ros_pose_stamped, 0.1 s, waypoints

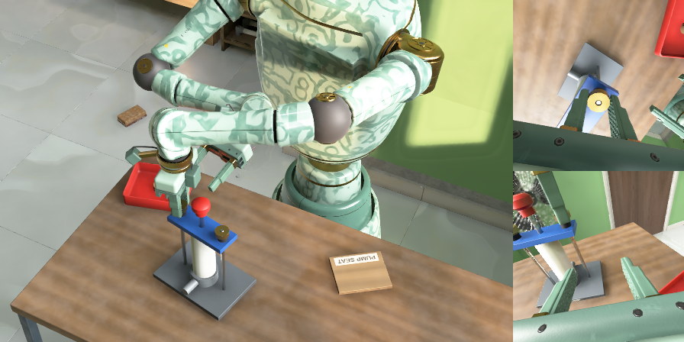R 462 -25 158, 95 6 -31, 7 -100 0, 64. L 579 36 208, -1 1 -100, -92 -39 1, 29. Base. Camera 1299 878 1394, -53 -47 -70, -67 74 1
right_pose: {position: {x: 0.4623, y: -0.0245, z: 0.1584}, orientation: {x: -0.809, y: -0.026, z: -0.587, w: 0.020}}
right_gripper: {position: 0.0639}
left_pose: {position: {x: 0.5793, y: 0.0358, z: 0.2076}, orientation: {x: -0.833, y: 0.553, z: 0.007, w: 0.001}}
left_gripper: {position: 0.0286}
base: {forward: 0.0000, left: 0.0000, turn_left: 0.000}

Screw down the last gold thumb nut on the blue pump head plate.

right_pose: {position: {x: 0.4631, y: -0.0236, z: 0.1576}, orientation: {x: -0.807, y: -0.026, z: -0.589, w: 0.023}}
left_pose: {position: {x: 0.5804, y: 0.0357, z: 0.2077}, orientation: {x: -0.678, y: 0.735, z: 0.008, w: -0.002}}
left_gripper: {position: 0.0256}
base: {forward: 0.0002, left: -0.0005, turn_left: -0.001}
